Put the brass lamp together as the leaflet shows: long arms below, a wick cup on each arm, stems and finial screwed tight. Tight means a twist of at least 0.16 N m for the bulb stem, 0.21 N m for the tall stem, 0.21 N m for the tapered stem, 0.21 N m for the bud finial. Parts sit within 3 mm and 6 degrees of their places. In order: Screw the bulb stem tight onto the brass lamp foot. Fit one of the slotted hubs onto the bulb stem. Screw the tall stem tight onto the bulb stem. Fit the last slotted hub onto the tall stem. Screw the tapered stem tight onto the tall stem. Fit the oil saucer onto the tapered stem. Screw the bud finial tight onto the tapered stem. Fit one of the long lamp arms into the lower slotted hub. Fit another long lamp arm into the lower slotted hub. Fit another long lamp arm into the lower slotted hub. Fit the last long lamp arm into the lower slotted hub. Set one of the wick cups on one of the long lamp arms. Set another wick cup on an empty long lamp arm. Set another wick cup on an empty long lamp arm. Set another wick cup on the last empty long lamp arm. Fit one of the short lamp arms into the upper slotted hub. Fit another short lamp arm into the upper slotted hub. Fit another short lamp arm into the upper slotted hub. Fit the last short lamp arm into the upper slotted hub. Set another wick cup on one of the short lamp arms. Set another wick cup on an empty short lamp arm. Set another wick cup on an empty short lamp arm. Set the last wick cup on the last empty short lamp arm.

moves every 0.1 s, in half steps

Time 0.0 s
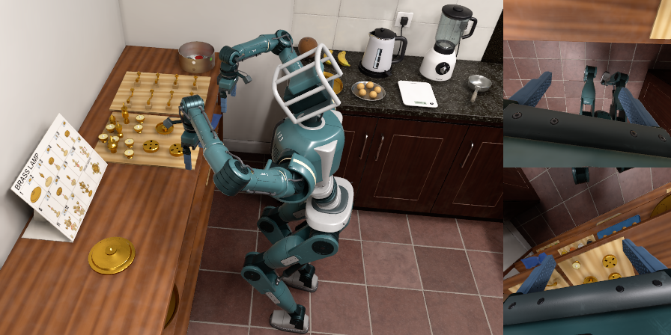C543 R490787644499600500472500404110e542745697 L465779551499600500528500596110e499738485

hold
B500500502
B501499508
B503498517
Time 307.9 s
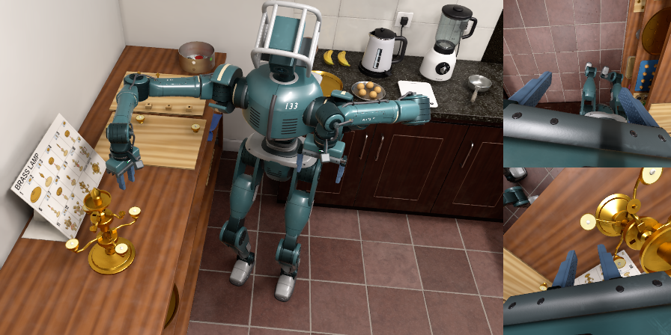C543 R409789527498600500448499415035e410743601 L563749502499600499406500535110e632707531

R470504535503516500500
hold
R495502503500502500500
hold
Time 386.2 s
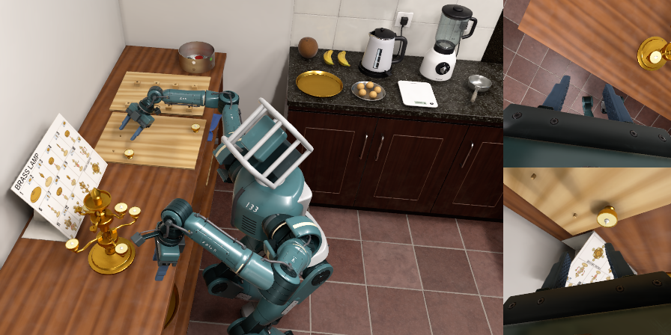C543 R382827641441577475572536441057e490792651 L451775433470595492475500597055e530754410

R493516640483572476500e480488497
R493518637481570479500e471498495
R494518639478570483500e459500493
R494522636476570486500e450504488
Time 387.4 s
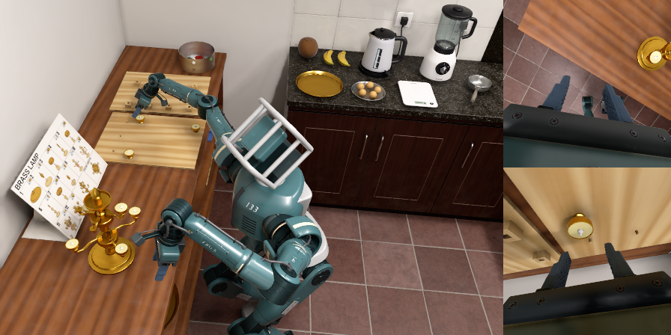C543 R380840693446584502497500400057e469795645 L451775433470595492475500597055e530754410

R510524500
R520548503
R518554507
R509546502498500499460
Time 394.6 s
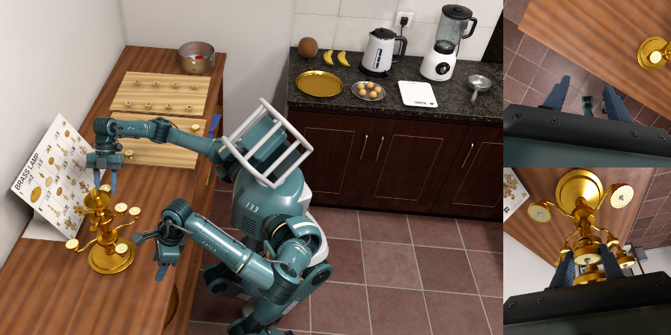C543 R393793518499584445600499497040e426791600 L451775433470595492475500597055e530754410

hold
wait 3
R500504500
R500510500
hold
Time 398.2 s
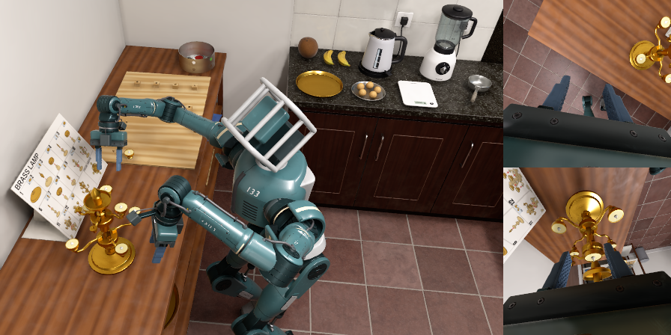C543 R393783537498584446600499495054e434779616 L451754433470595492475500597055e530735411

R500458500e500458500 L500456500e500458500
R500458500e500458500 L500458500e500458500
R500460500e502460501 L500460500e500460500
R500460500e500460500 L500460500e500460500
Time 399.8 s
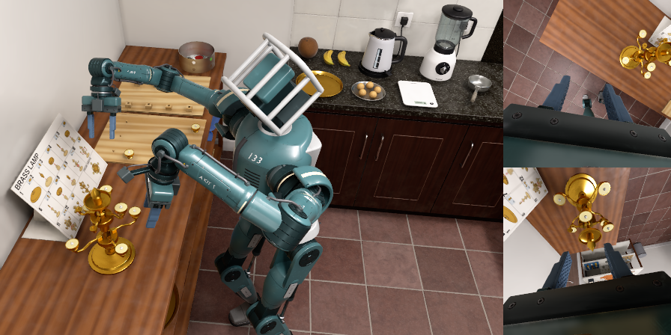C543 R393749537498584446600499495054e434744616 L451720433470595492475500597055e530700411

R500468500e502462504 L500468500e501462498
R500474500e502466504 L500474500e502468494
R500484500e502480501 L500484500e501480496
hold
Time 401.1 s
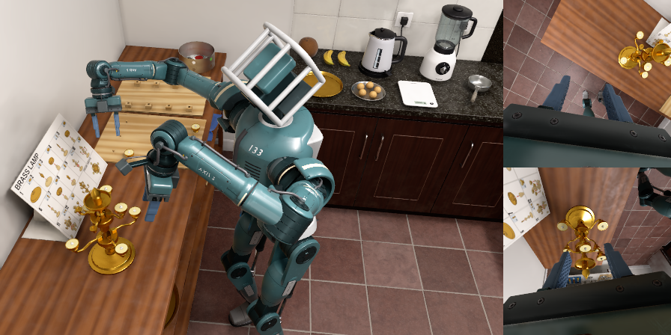C543 R392764557510590458597500523054e441741625 L451715433470595492475500597055e530694410

R493598602516458505500
R492598603517458508500
R492596603517458511500
R490598605517458511500
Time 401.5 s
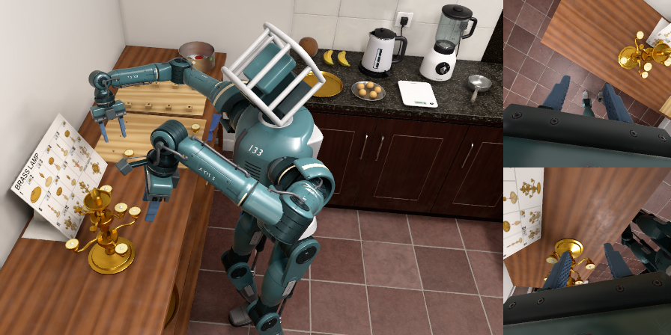C543 R390786579516595473586500552054e447743631 L451715433470595492475500597055e530694410

R489596604516458512500
R489594604513458513500
R489594604513458513500
R486594604513456516500
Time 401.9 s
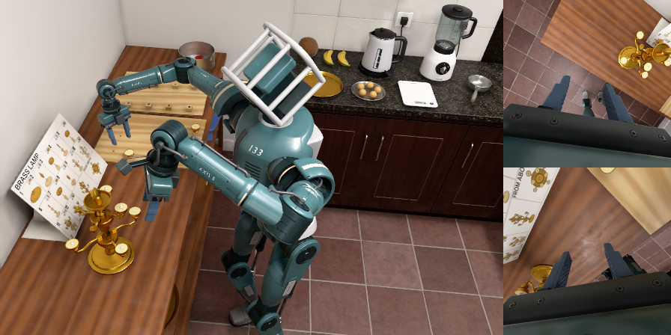C543 R388807602514598488566500575054e451745634 L451715433470595492475500597055e530694410

R484596603512456517500
R486596601509458517500
R488596592508462516500
R488594580506466515500
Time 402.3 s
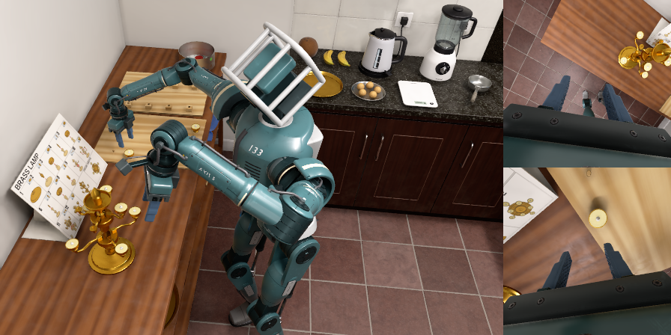C543 R385828624505600498539500592054e453747635 L451715433470595492475500597055e530694410

R491578549503478510500
R494560526501488506500
R497532507
hold
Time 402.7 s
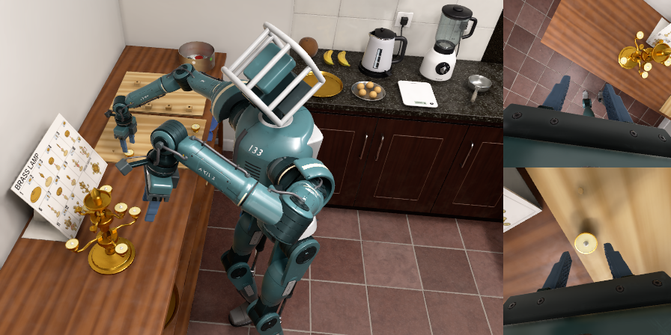C543 R384841631500600499528500596054e451752633 L451715433470595492475500597055e530694410

R500500497502500501500
hold
hold
R497524500
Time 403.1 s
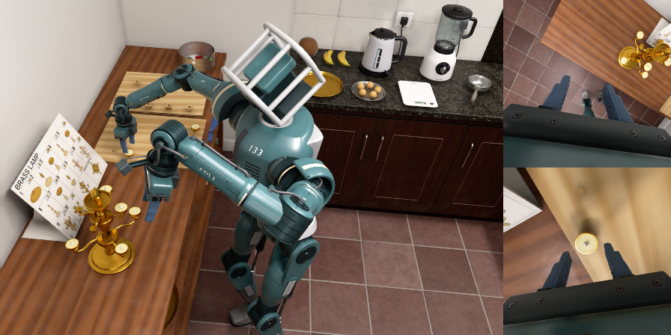C543 R384841631500600500528500596054e451752633 L451715433470595492475500597055e530694410

R494550501
R496556499e482528475
R498546499500500500460
R498526499499500502460
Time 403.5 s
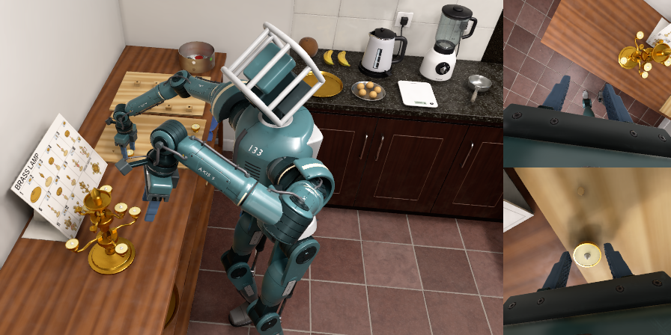C543 R383851631500600500528500596054e448758629 L451715433470595492475500597055e530693410

R500512500500500500460
R499502502502500501460
R500500500500500500490
R500500500500500500490
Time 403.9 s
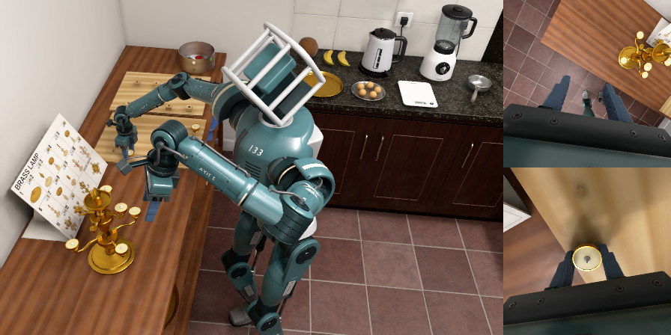C543 R383852631500600500528500596040e448758628 L451715433470595492475500597055e530694410

R500500500500500500490
hold
hold
R499476492500498500500
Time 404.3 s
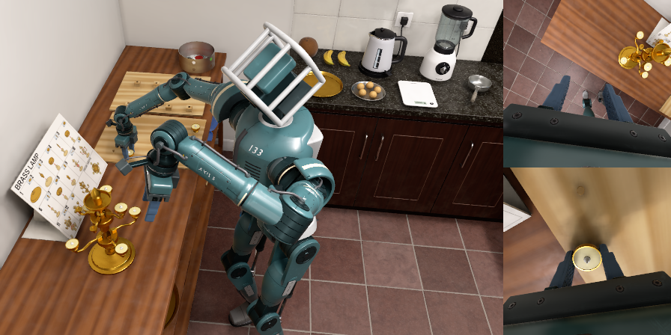C543 R383852631500600500528500596040e448758628 L451715433470595492475500597055e530694410

R495450481500494500500
R486426453500484500500
R478418421500472500500
R473414402500468500500
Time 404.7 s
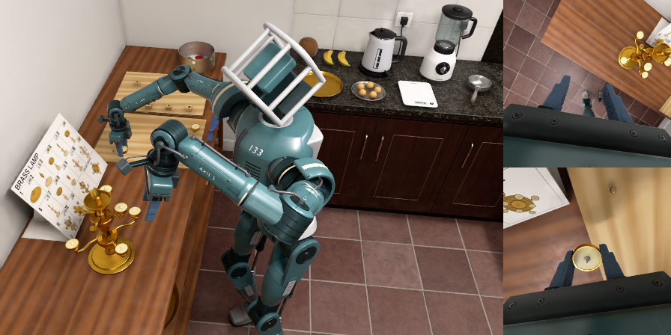C543 R380836618499600500514500599040e449752631 L451715433470595492475500597055e530694410

R473418399498468499500
R474420395498466499500
R474422395500468500500
R475422393500468500500
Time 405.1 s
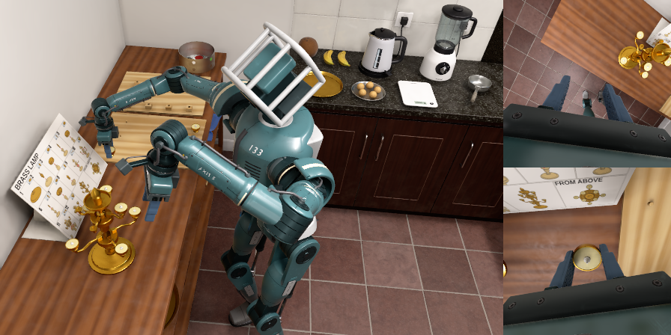C543 R374819596499600500490500599040e443750627 L451715433470595492475500597055e530693410

R478424393501468498500
R479424391501468498500
R481426390500470500500
R485426388498470499500
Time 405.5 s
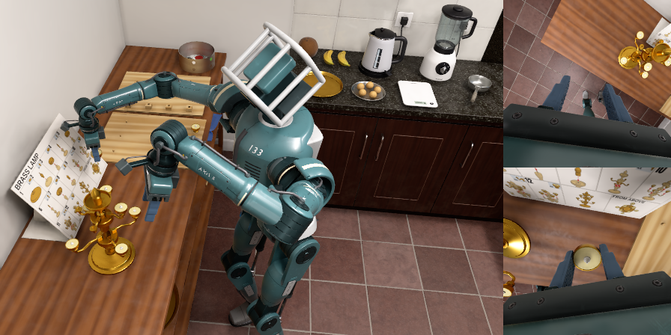C543 R370802572500600500467500594040e434749615 L451715433470595492475500597055e530693410

R487428388500470500500e458478428
R489430389500470500500e460472422
R492430386500470500500
R496432384500470500500
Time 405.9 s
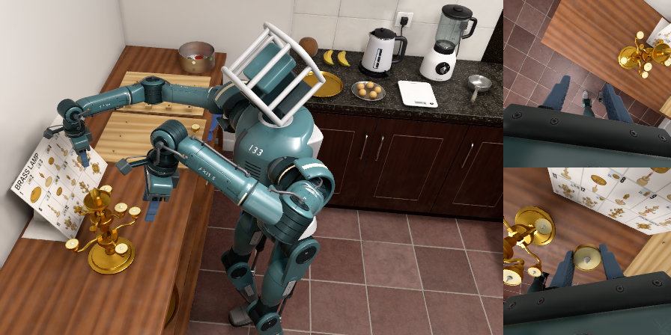C543 R368787548501600500446500584040e426744598 L451715433470595492475500597055e530693410

R501434383500470500500
R506436384500470500500
R510440382499468502500
R517444380499468502500
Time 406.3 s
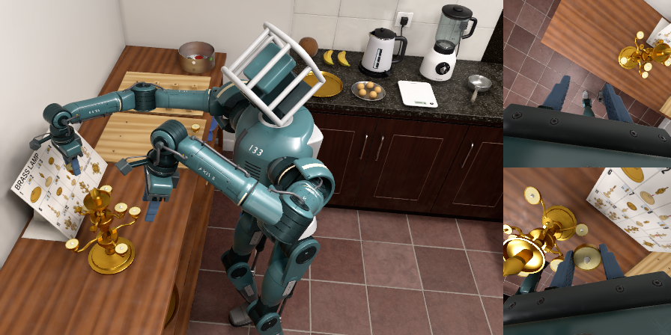C543 R369773523500600500428500569040e421737577 L451715433470595492475500597055e530693410

R523448378500468500500
R533456378500466500500
R545468380500464500500
R560492387500464500500
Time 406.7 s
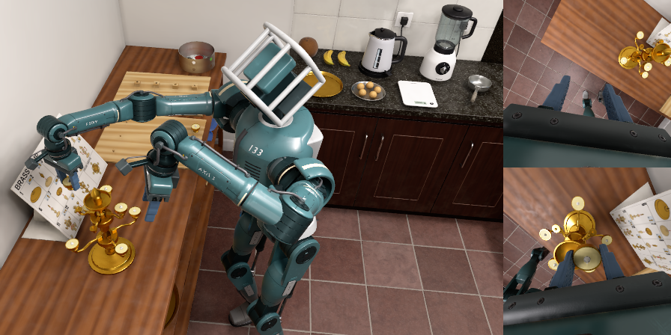C543 R378765496501600501413500549040e425729553 L451715433470595492475500597055e530693410

R572520401499464502500
R572558432499470502500
R563582463500478500500
R541578487500488497500
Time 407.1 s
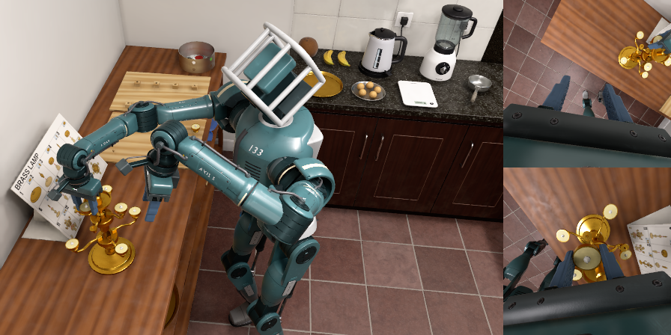C543 R392778483500600501405499530040e426736548 L451715433470595492475500597055e530693410

R520558498500494497500
R506532502
hold
hold
hold
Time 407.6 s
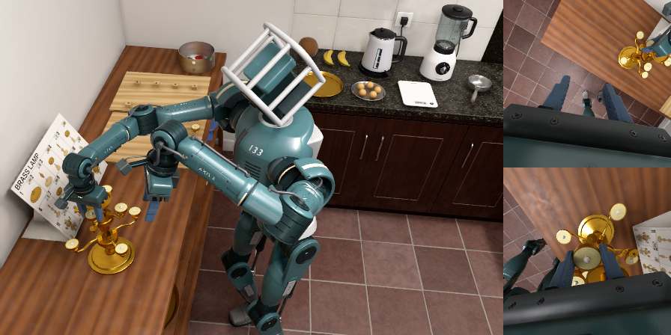C543 R393784483501600501404500528040e425740550 L451715433470595492475500597055e530693410

R492516501
R485532503
R488532503501500498500
R493522502
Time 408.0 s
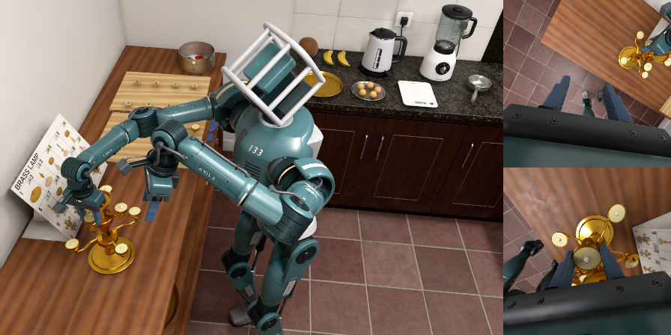C543 R391788484501600501404500529040e426742549 L451715433470595492475500597055e530693410

R498514499
R500514500
R500514500
R500514500
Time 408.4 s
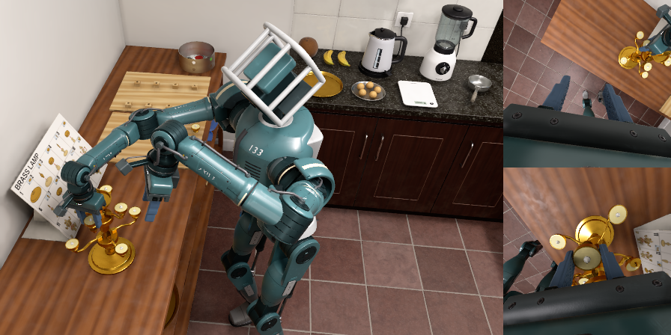C543 R391792484501600502404501529040e426744549 L451715433470595492475500597055e530693410

R500508500
hold
hold
hold
hold
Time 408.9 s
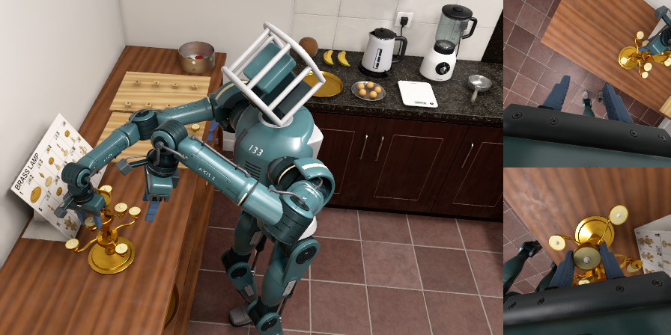C543 R391793484501600502404501529040e426744549 L451715433470595492475500597055e530693410

R500504500
R500508500
R500508500
R500504500500500500515
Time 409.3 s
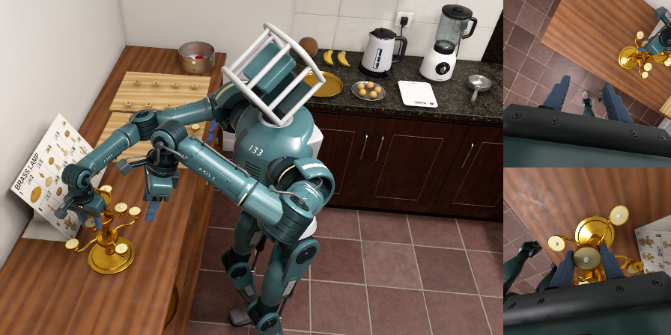C543 R391794484501600501404501529040e426745549 L451715433470595492475500597055e530693410

hold
hold
hold
R500494500
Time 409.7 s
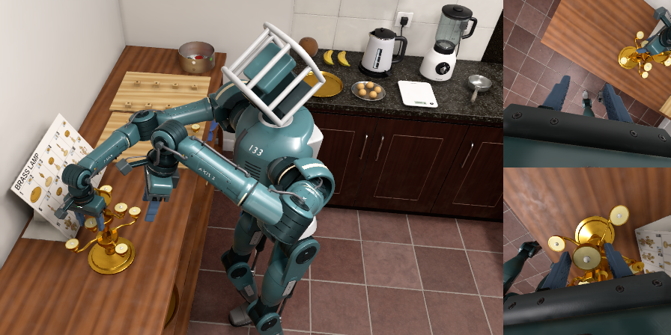C543 R391795484501600502404501529055e426745549 L451715433470595492475500597055e530693410

R499470502
R498440503
R492406514503502500500
R485384529506506499500
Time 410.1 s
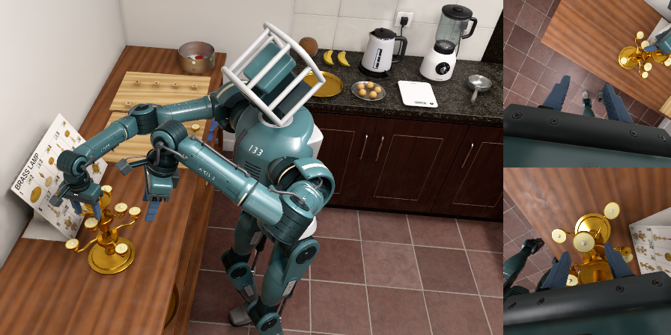C543 R389779486501600503405500530055e425739549 L451715433470595492475500597055e530693410

R479382552506510499500
R480396576507514498500e493438543
R486416601507516498500e488436575
R492434619507518498500e493434602
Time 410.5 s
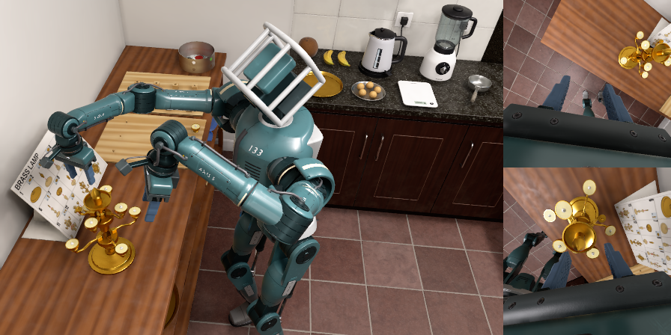C543 R386758504503600507408500539055e424725558 L451715433470595492475500597055e530694410

R504460629505520497500e501440624
R515478635505522497500e512446630
R524496637504522495500e520460631
R529508636504520495500e526486628
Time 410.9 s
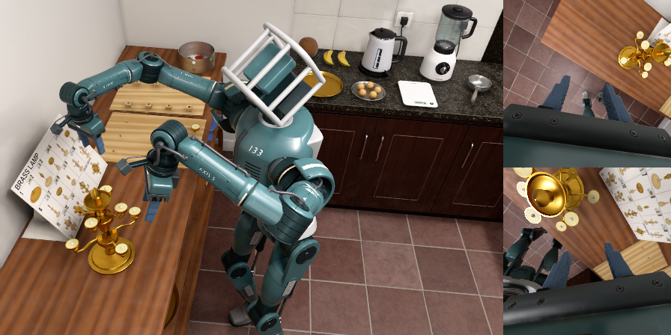C543 R389754533506599509416500554055e426714586 L451715433470595492475500597055e530694410

R535518633504520495500e531512625
R537526630502520497500e538526620
R540532626501520498500
R544536625501520498500
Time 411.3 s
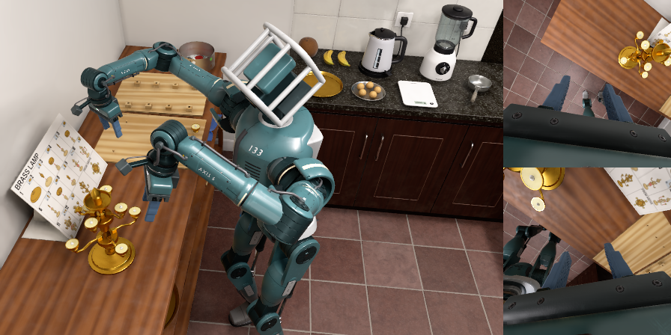C543 R398760560508599509424500565055e434718612 L451715433470595492475500597055e530694410

R547540624501520498500
R549544621501520498500
R549548618503520500500
R550552617502520501500
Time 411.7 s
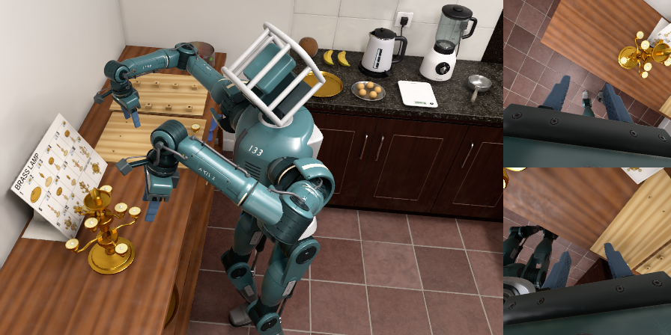C543 R408769586509599508435500576055e450730634 L451715433470595492475500597055e530694410

R553554614500520500500
R553554614500520500500
R552556611500520500500
R552560608500520500500
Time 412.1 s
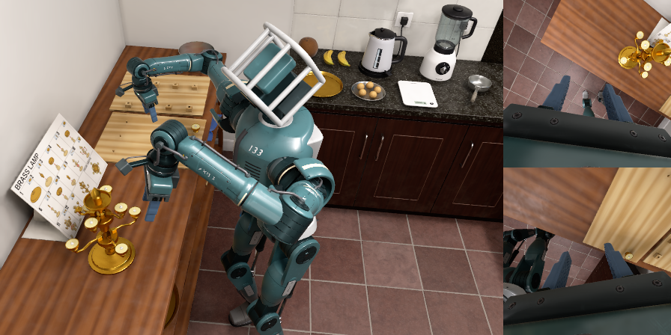C543 R420782611510599506447501585055e472743647 L451715433470595492475500597055e530694410

R553562606499520502500e611516527
R553564606500520503500e613492522
R553564606500520503500
R550566604500522503500
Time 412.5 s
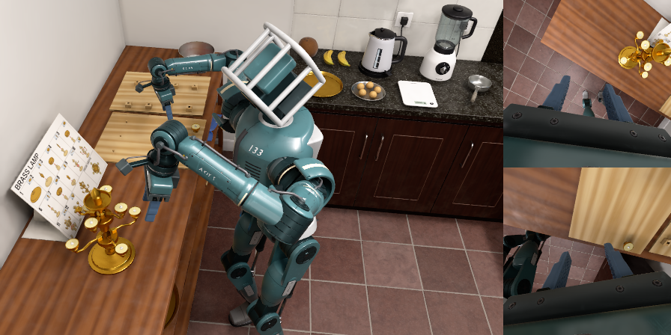C543 R430794631509599504459500591055e496744651 L451715433470595492475500597055e530694410

R551570602499522504500e582510497
R550574601499522504500e570518492
R548576600501524506500e559518491
R544578599501524506500e543518491
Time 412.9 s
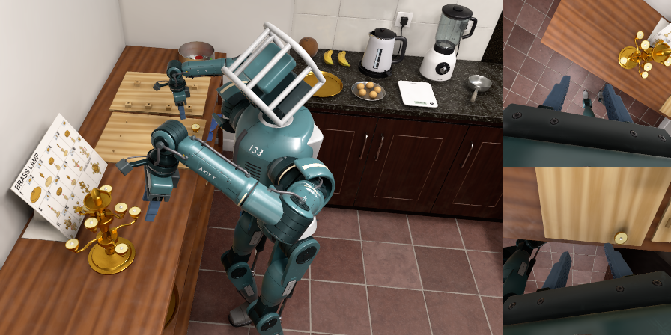C543 R442812656507600501477500597055e512747650 L451715433470595492475500597055e530693410

R542584598501526506500e530524491
R536586596499526507500e517530491
R530590588499524507500e503534493
R520588577501524508500e489538494
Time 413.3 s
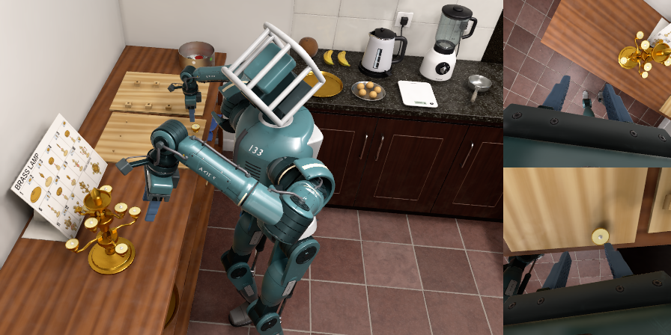C543 R449829673503600500494501600055e515753648 L451715433470595492475500597055e530694410

R510574554502518507500e483534496
R502554530502510504500e483530496
R497528510e488516498
hold
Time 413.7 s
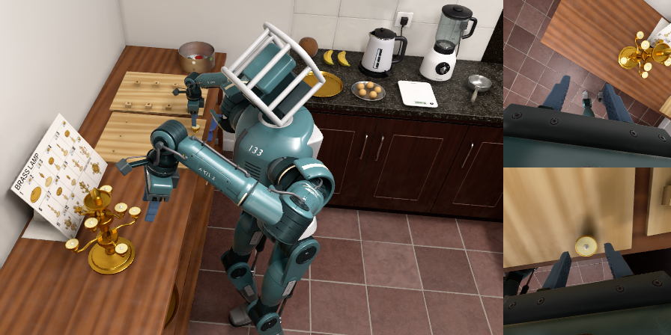C543 R451841681500600500503500600055e512759647 L451715433470595492475500597055e530694410

hold
hold
R502526497
R505550497
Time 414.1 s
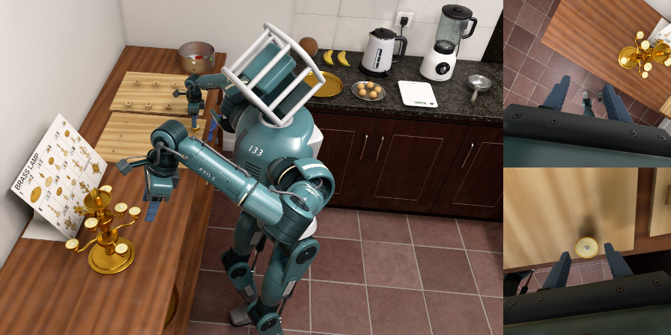C543 R451845681500600500503500600055e512760647 L451715433470595492475500597055e530694410

R502554497
R500544500500500500460
R500526500500500500460
R500510500500500500460
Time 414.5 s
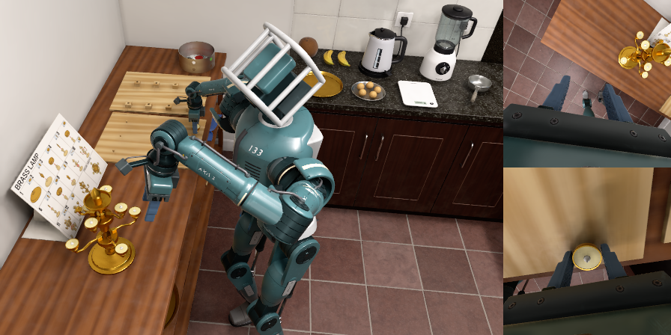C543 R451852681500600500503500600041e509764646 L451715433470595492475500597055e530694410

R500502500500500500460
R500500500500500500490
R500500500500500500490
R500500500500500500490
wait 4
R501470496e518490499
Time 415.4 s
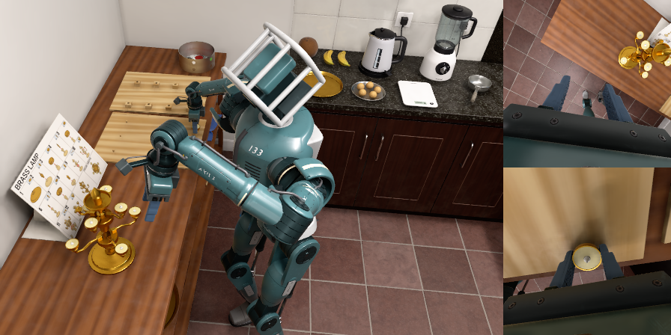C543 R451852680500600500503500600040e509764646 L451715433470595492475500597055e530694410

R501436486e530472504
R499410456500498500500e545456505
R495402427500496500500e546454503
R485404406498496499500e534460502
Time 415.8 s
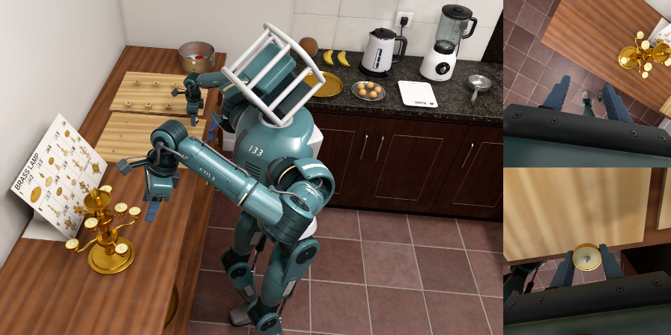C543 R450833669499600501501499600040e518756647 L451715433470595492475500597055e530694410

R476412396498496499500e516468502
R467422391498494499500e498474506
R461426389498494499500e478486508
R456432388498496499500
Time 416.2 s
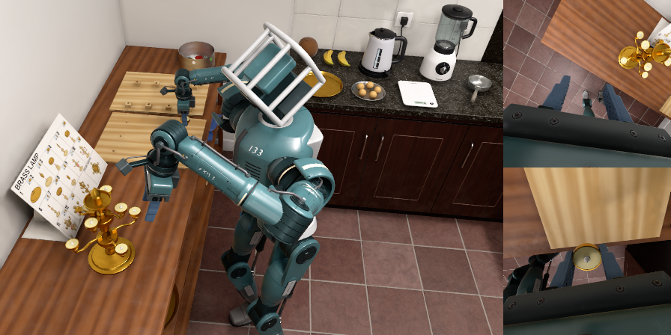C543 R443816646500600501497499600040e519750648 L451715433470595492475500597055e530694410

R452434387498496499500
R449438388498494499500e428490514
R445442387498494499500e410496510
R442446390498494499500e398492506
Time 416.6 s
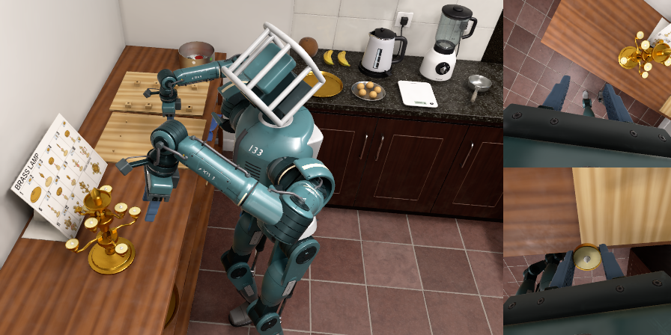C543 R431803622500600501493499600040e504748651 L451715433470595492475500597055e530694410

R441448389e386482498
R439450387500496500500e376476488
R439452387500494500500
R436456388498494499500
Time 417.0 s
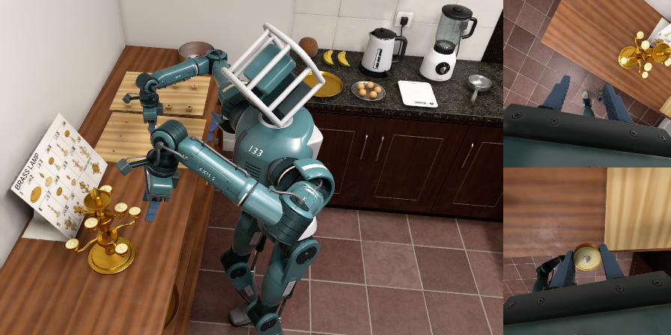C543 R418792598501600501489499599040e478743648 L451715433470595492475500597055e530694410

R435458386497494500500
R438462386
R436464385499496502500e391452425
R436468385500494500500e397452415
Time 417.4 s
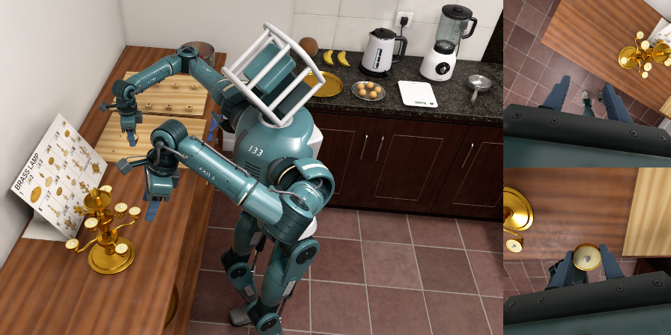C543 R404784573501600500486500599040e452734635 L451715433470595492475500597055e530694410

R434470384
R437476380499494502500
R440480380499494502500
R439482377499494502500
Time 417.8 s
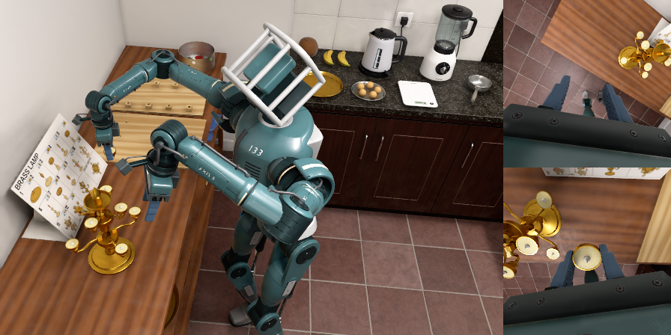C543 R391778547501600500482500598040e433726613 L451715433470595492475500597055e530694410

R442488377
R443492375500496503500
R448498376502494501500
R455506377500494500500
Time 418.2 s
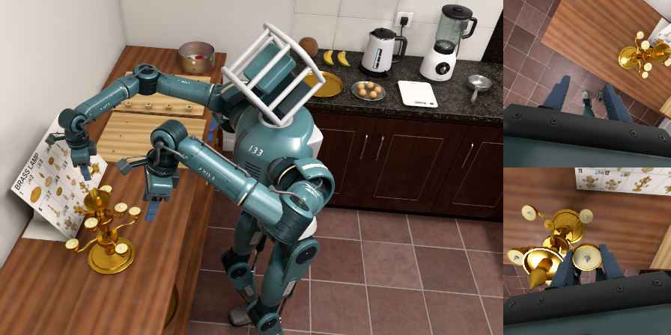C543 R380777520502600501479499598040e423724585 L451715433470595492475500597055e530694410

R462514385499496502500
R472522413
R484524446500498503500
R492516478499498502500
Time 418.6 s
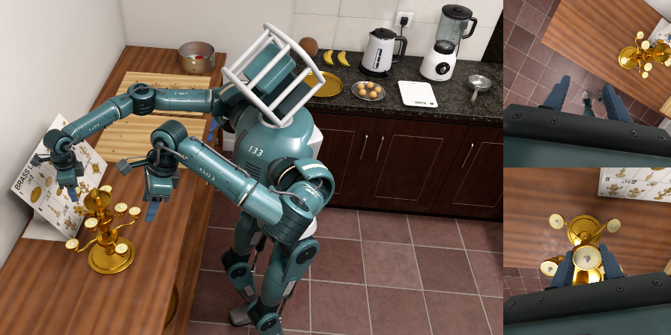C543 R375781503501600501477499597040e423728561 L451715433470595492475500597055e530694410

hold
R499500502
hold
R500504500
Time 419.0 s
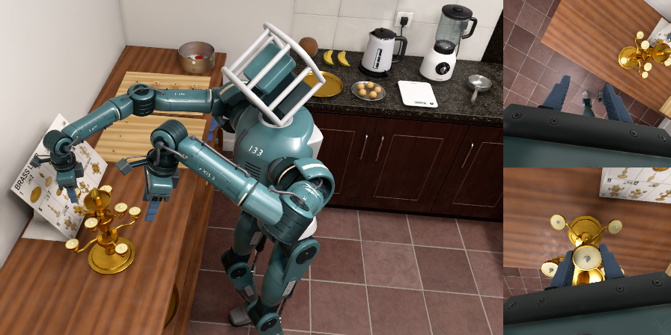C543 R375782503501600500477500597040e423728560 L451715433470595492475500597055e530694410

R498522499
R497540500
R498540499
R498530499
